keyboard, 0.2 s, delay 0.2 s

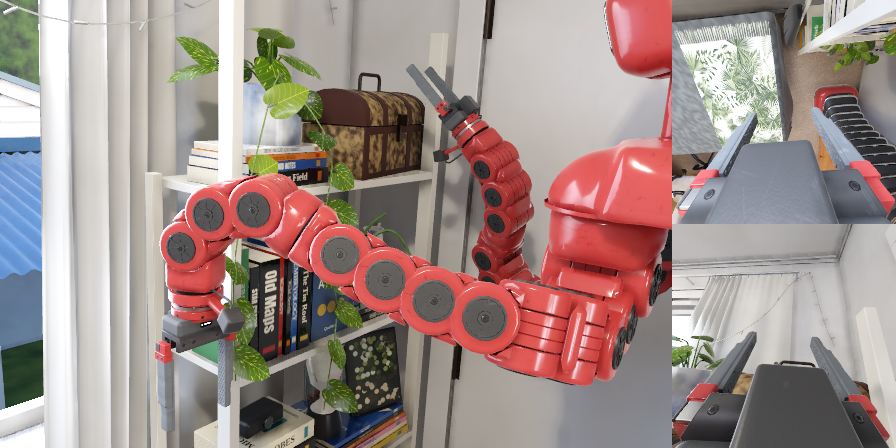R 172 -50 1246, -60 -71 37, 52 0 85, 80. L -169 423 740, 0 100 0, 66 0 76, 80. Camera 1657, 1 21 98, 100 -4 0

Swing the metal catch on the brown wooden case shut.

esc
